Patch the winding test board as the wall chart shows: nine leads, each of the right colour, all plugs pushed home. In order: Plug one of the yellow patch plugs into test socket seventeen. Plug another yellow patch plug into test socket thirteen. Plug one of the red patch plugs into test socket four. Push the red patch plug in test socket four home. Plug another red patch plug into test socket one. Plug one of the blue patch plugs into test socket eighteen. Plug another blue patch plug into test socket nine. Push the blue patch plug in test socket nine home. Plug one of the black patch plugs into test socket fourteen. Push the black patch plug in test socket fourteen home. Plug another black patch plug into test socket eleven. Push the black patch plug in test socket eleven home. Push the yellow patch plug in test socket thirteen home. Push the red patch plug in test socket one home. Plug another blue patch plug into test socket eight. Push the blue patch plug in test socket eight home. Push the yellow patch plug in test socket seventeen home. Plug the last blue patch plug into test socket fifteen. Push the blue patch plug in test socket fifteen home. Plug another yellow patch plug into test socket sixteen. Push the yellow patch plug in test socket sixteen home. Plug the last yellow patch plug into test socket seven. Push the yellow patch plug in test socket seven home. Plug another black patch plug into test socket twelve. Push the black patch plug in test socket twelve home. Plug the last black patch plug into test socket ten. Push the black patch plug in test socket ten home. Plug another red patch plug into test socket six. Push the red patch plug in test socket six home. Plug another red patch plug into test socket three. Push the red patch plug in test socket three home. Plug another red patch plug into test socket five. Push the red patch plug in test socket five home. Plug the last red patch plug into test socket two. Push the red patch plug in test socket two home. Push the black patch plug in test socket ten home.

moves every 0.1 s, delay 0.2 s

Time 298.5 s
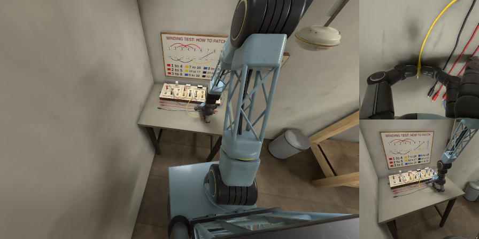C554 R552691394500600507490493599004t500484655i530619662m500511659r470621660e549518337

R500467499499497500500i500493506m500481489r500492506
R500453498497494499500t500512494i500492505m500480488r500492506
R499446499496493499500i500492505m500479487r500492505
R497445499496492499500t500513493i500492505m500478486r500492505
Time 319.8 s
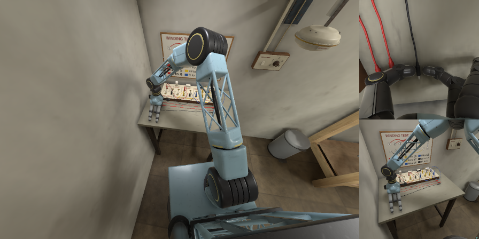C554 R457692413499600493475493403015t500480655i530625656m500518660r470625657e524545362

R500505498t500503502
Rm500495500
Rt500503502m500495500
Rm500495500
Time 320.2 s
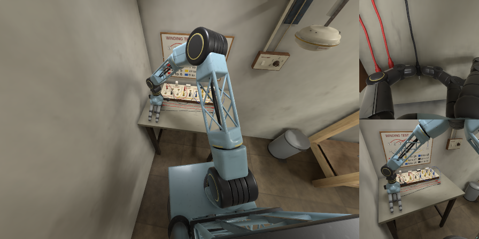C554 R457692413499600493475493403008t500483656i530625656m500514660r470625657e524545362

Rt500500501i500499501m500497498r500499501
Rt500504498i500493506m500489493r500495505
R500504498t500510495m500481488r500493506
R499495497t500511494i500493506m500480487r500492507
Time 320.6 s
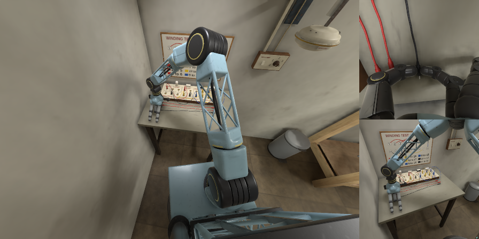C554 R457692413499600493475493403004t500484655i530622660m500511658r470623659e524545362

R498485493t500512495i500492506m500480488r500491507
R492483478t500513494i500492506r500493505
R485487459i500492506r500494504
R480492445500500500500i500492505m500480488r500495503
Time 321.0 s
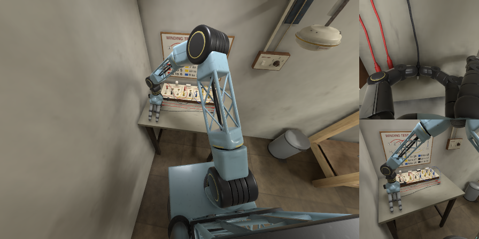C554 R456687408499600492475492404002t500484656i530614666m500510659r470612667e524542359

R479494440i500492505r500494503
R478494438500500500500i500493504r500494503
R477495437t500512492i500493504r500494504
R477495437m500480487r500493504
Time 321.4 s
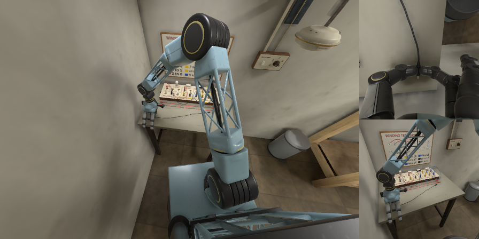C554 R446684383499600493475493403002t500485657i530604672m500510659r470605672e518532348

R478494437
R478494437i500497501r500498500
R481494443499502500500r500499500
R497495477496511498500t500513492i500498501r500498501
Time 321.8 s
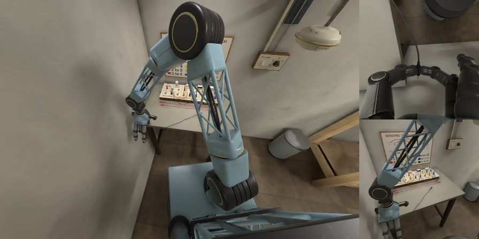C554 R436682353499600493474493404002t500485657i530598675m500510659r470598675e510525336

R515494516492521495500i500497501r500496502
R529495546489528495500
R534495559487530496500
R536494563487530497500
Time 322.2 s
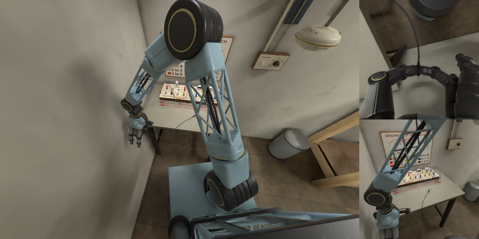C554 R441679357501599485449487415002t500485657i530595676m500510659r470595676e512525338

R537495564487530498500
R537495564487530500500
R538495564487530501500e533521529
R538495564488530503500
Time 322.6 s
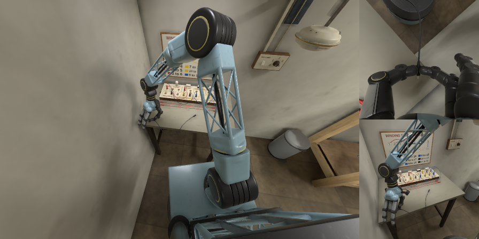C554 R456677384493594467417476450002t500485657i530595676m500510659r470595677e527533352

R537496563489529504500
R538497562489528505500
R535499560491526506500
R526509551494519503500
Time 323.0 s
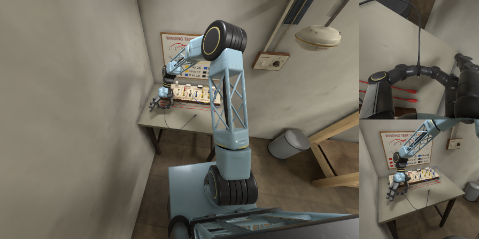C554 R471675411472586458406466494002t500485657i530595676m500510659r470595677e542543363

R516520539497510499500
R506523527499504497500
R503518518500501497500
R502509509
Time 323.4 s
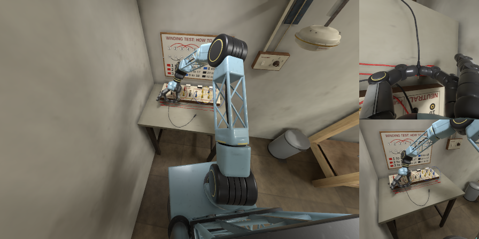C554 R479681428463583459407466514002t500485657i530595676m500510659r470595677e546556371

R500504502
R500500500501500499500t500514493m500478486
hold
hold
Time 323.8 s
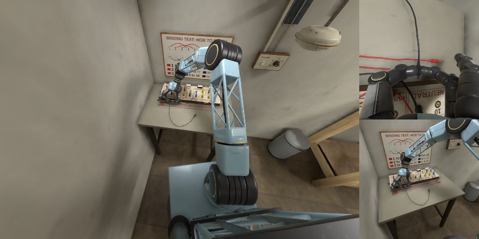C554 R479683431465584459406468514002t500485657i530595676m500510659r470595677e545558373

hold
Rt500514492m500476485
Ri500504499r500504498
Ri500514493r500514492
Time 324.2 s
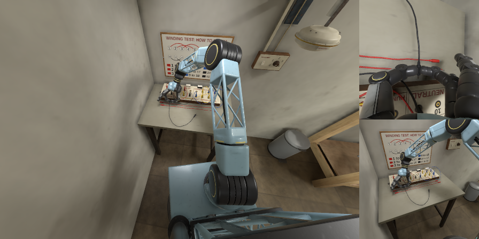C554 R479683431465584459406468514002t500485658i530595676m500510660r470595677e545558373

Ri500514492
Rt500514491i500514492m500477484r500514492
Ri500513491r500513491
Ri500513490r500513491
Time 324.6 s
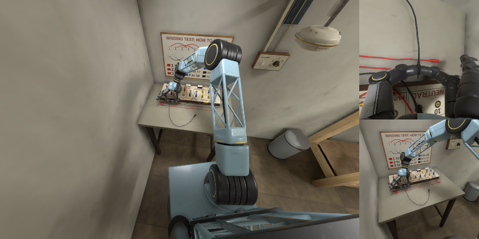C554 R479683431465584459406468514002t500485658i530613667m500510661r470611668e545558373

Ri500505496r500512490
Ri500505496r500509492
Ri500505496r500506495
hold
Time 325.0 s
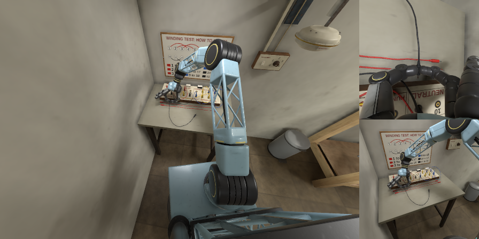C554 R479683431465584459406468514002t500485658i530619662m500510661r470623658e545558373

hold
R501499506
R502498513501500500500
R504496513502501501500
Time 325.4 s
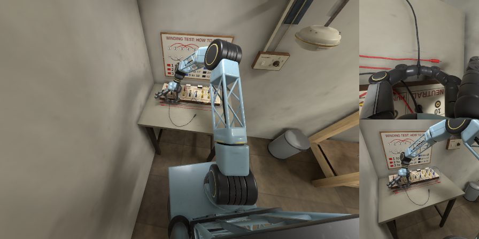C554 R480683433465585460406468514002t500485658i530621660m500510661r470627655e545559373

R505493510504501503500
R505492509508502503500
R505493510510504502500
R504494509512505501500
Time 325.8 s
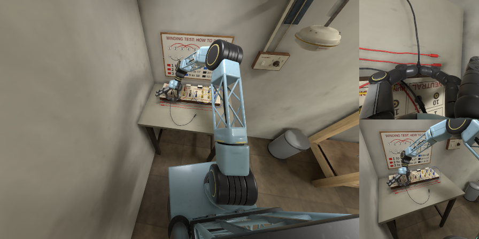C554 R481681436462586467408464513003t500485659i530621660m500511662r470627655e547557373

R503496506514506500500
R502496504515506499500
R502496503515506499500
R502497502514505499500
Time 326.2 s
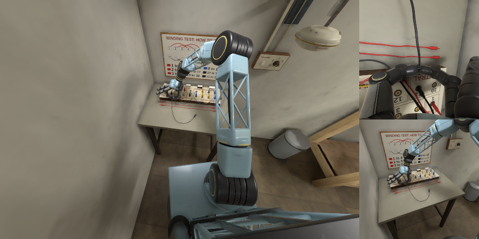C554 R482679439460590485409462514003t500485659i530621660m500511662r470627655e550547366

R501497501511504498500
R500498501507503499500
hold
hold
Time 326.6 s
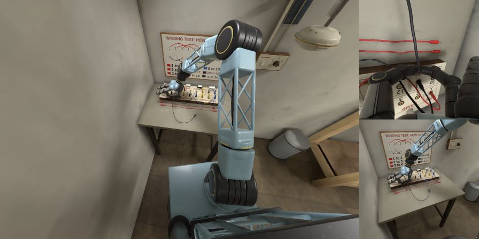C554 R482678440461592502409461514003t500485659i530621660m500511662r470627655e550539360

hold
hold
hold
R502493495501500499500
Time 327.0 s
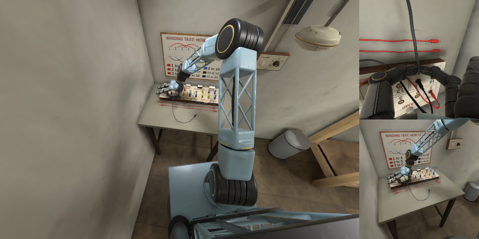C554 R482678440461592502409461514003t500485659i530621660m500511662r470627655e550539360

R503484490501499499500
R502471487500492500500
R501463488497483501500e508490490
R501462495494474502500e509504503
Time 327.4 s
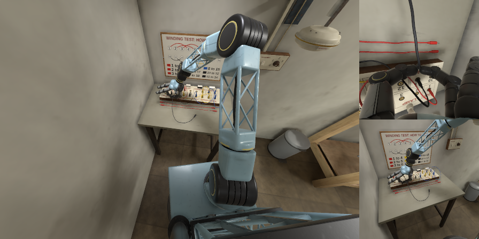C554 R483670436461592500408461506003t500485659i530621660m500511662r470626655e551534355

R502465502491468502500e507519517
R505475511491465499500
R508484518492464496500
R509493524494466492500
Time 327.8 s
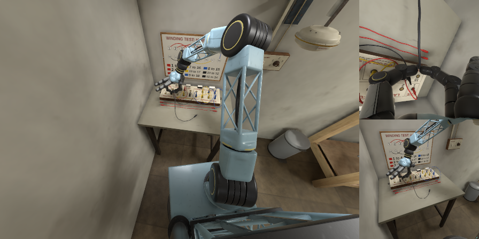C554 R484657436465591477413459472003t500485659i530621660m500511661r470626655e553539360

R509501531496472485500
R508507534499477480500
R505517532502486478500
R504526528506494478500
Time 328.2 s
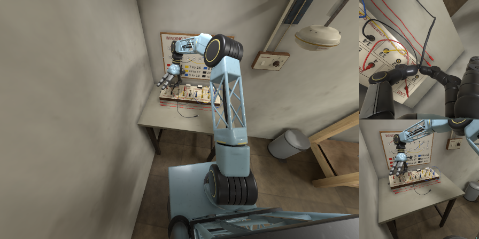C554 R489657450500593463427475437003t500485659i530621660m500511661r470626655e538559373

R503527519507498482500
R501522510506500488500
R501512504504500493500
R500505501
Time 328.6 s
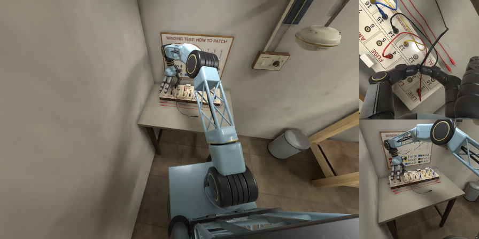C554 R491666457520593470425495434003t500485659i530621660m500511662r470626655e524570377

hold
hold
hold
hold
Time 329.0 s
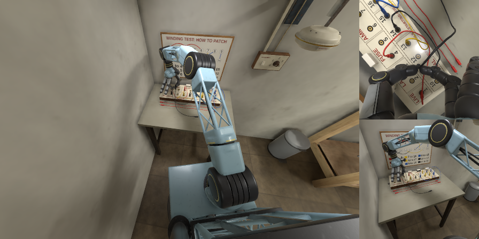C554 R491667458523593471425498434003t500485659i530621660m500511662r470626655e522570376

hold
hold
hold
hold
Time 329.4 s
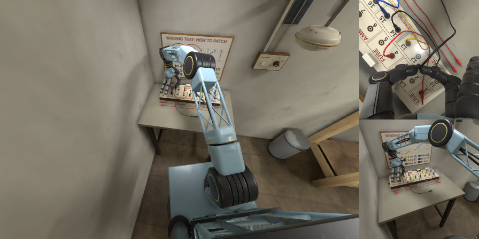C554 R491667458523593472425498434003t500485659i530621660m500511662r470626655e522570376

R501500499
R506502494497500498500
R510506490494500496500
R509513491494500497500
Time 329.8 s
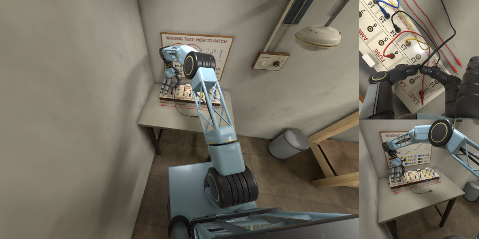C554 R493668456524592469425497434003t500485659i530621660m500511662r470626655e522570377

R506517494496500498500
R503516497
R500513499
R500509500
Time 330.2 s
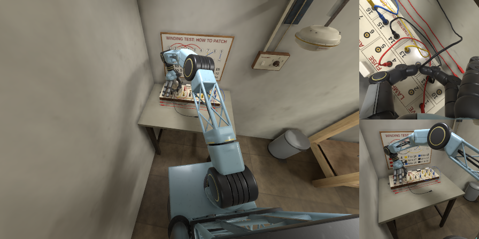C554 R495675454527590464425496434003t500485659i530621660m500511662r470626655e522575378

R500507500
hold
hold
hold
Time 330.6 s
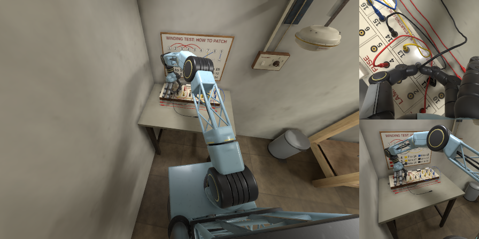C554 R495677454527590464425496434003t500485659i530621660m500511661r470626655e522576379

hold
R501504500
R501507500
hold
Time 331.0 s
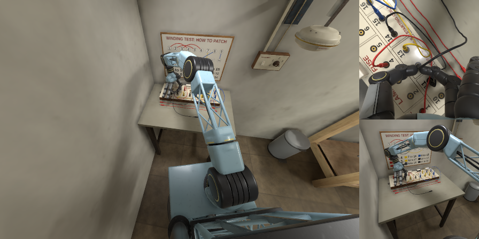C554 R495677454527590465425496434003t500485659i530621660m500511661r470626655e522576379

R500504500
hold
hold
R500501500t500500499i500503497m500503498r500498501
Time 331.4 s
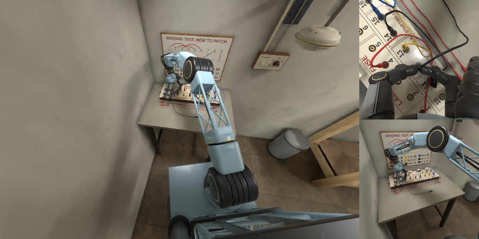C554 R495678454527590465425496434003t500485659i530621660m500511661r470626655e522577379

R501499500t500496499m500507498
Rt500493499i500504497m500510498r500499501
Ri500505496m500510499
Rt500497500i500503497m500507500
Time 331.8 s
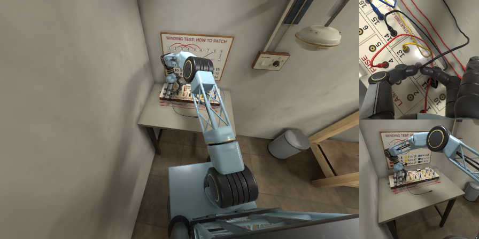C554 R495678454527590465425496434014t500481658i530623659m500518659r470625656e522576379

R500499500
R500496499500498504500
R501494498499497508500i500503497m500500501
R503492497499497509500m500499501
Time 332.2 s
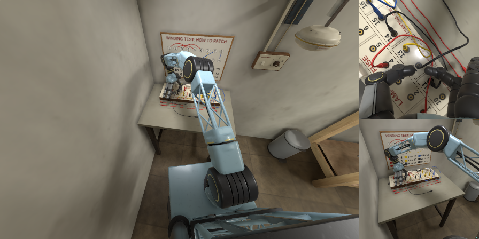C554 R495677453525590465426494433020t500479657i530622659m500522659r470625657e523575379

R502494497499498509500m500497501
R500495498499499506500m500496500
R501498500m500497500
hold
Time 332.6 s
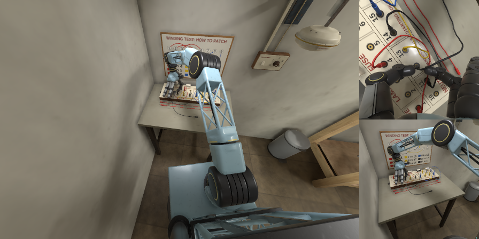C554 R495675453516592464429485431018t500479657i530623659m500520660r470625657e529571378

hold
Rt500501500i500502498m500499500
Rt500504500m500495500
hold
Rt500504500m500495500
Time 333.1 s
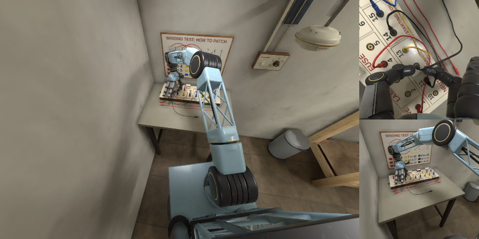C554 R495675453515592464429485431016t500479658i530622659m500518660r470625657e530571378

Rt500504500m500495500
Rm500495500
Rt500504500m500495500
Rt500502499m500496498
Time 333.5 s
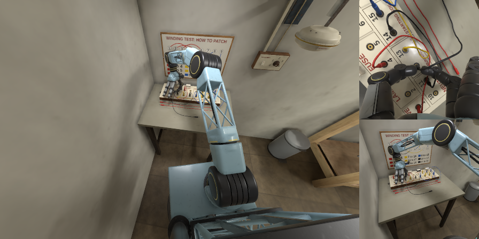C554 R495675453515592464429485431005t500484658i530622660m500512660r470625657e530571378

Rt500508495i500499500m500487492r500497503
Rt500513492i500496503m500479486r500493506
Rt500515491i500493505m500477485r500491507
Ri500494504r500492506
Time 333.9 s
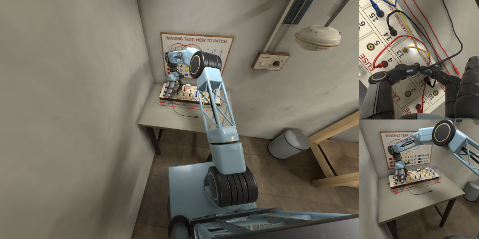C554 R495675453516592464429485431002t500485658i530617664m500510660r470622660e530571378

Ri500497502m500477485r500492506
R499503499t500516490i500499500r500492505
R499506499r500492505
R499508499r500492505
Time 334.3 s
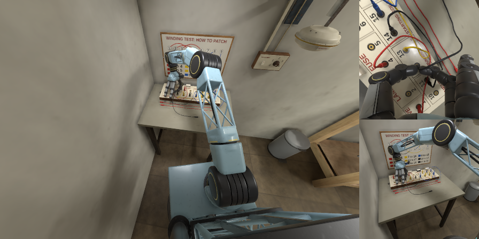C554 R495675453516592464429485431002t500485659i530605672m500510660r470610668e529571378

R499510499i500504497r500492505
R500512498r500492505
R500512498
R500509499
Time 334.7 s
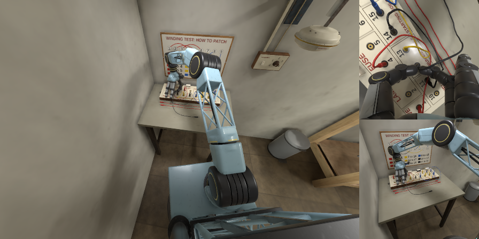C554 R495676453516592464429485431002t500485658i530602674m500510660r470600674e529572379

hold
hold
R500504498t500514491i500503498m500479487r500502498
R500500498t500506496i500513492m500491494r500512493
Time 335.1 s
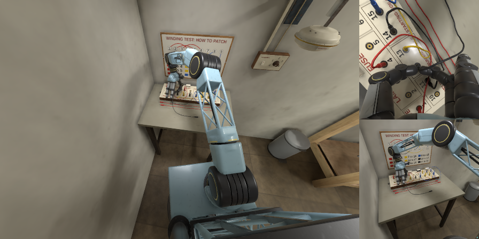C554 R495677453516592465429485431002t500485658i530602674m500510660r470599675e529572379

R500499498t500496499i500520485m500505499r500520487
Rt500493499i500518487m500511500r500521485
Rt500492500m500512501r500513490
R500498501501500500500t500494500m500508501r500509493
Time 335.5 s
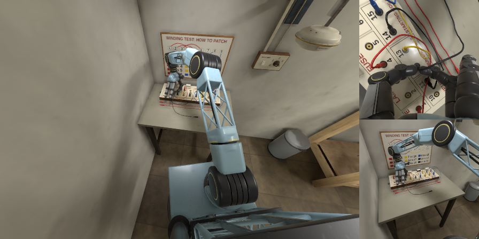C554 R495676452516592464429485431012t500481657i530616664m500516659r470619662e530572378

R500492502504500496500t500498500i500505496
R499484503508500492500i500505495m500501500
R499477505513500488500m500499500
R500470507515500487500i500504496m500499500
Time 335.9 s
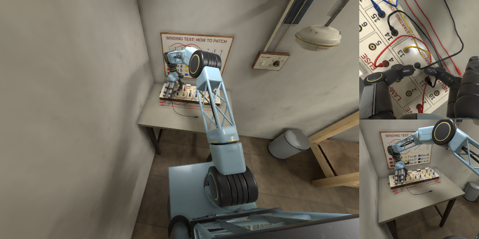C554 R495673453521593470429493430021t500477657i530621660m500521660r470625657e527567376

R504457511516499491500i500503497
R509446515516499497500i500503497
R515442509515506501500
R518448499513515503500i500503497
